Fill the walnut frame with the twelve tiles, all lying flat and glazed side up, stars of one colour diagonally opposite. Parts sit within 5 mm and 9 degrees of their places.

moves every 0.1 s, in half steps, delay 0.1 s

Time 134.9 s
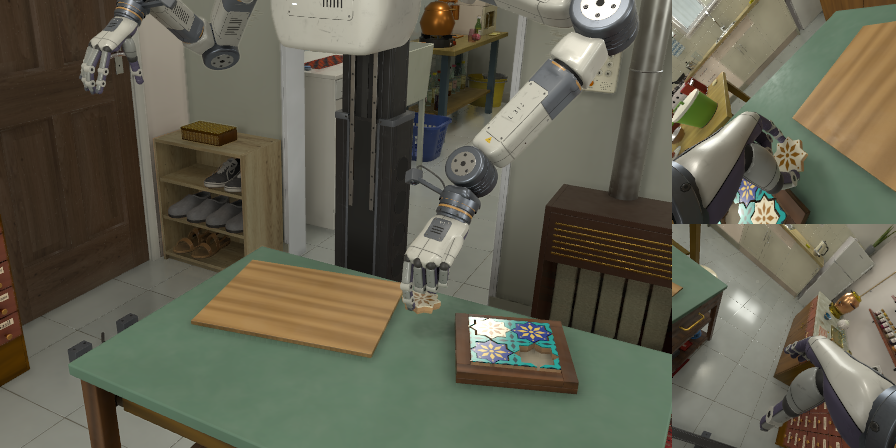C523 R384576625500600500446500416096t515488623i521606624m504606625r487607622l472604602e426568710 L541639502500600500563500577030t515484624i515423625m507455563r490457556l478458551e609529536

L595506441500488500500
L595506444500488500500
L591508446500490500500
L577510454500492500500
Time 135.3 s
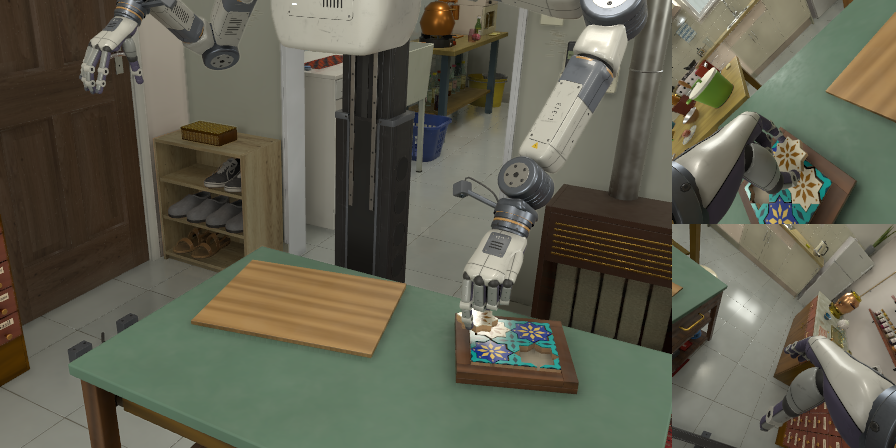C523 R384576625500600500446500416096t515488623i521606624m504606625r487607622l472604602e426568710 L562640489499600500557500582030t515484624i515423625m507455563r490457556l478458551e613526540

L560510464499494498500t502482497i501517497
L547512470499494498500
L540514474500494500500
L534516480500496500500
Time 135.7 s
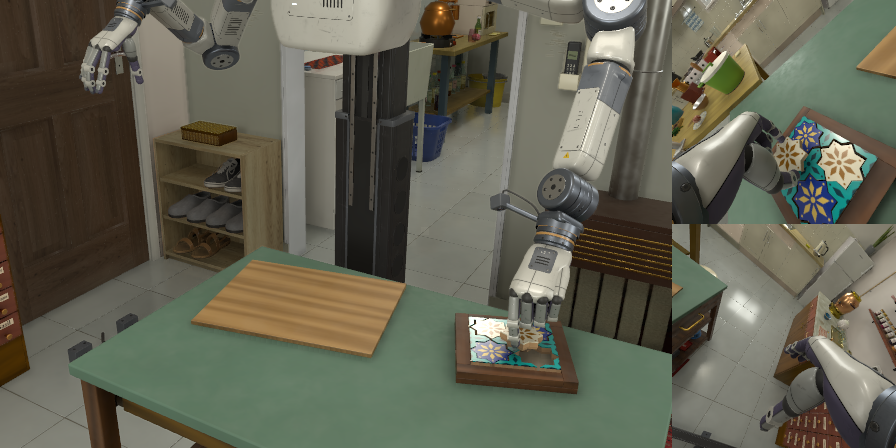C523 R384576625500600500446500416096t515488623i521606624m504606625r487607622l472604602e426568710 L576642481500600500553500585030t515484624i515423625m507455563r490457556l478458551e615529543

L521510488
hold
hold
L498500501
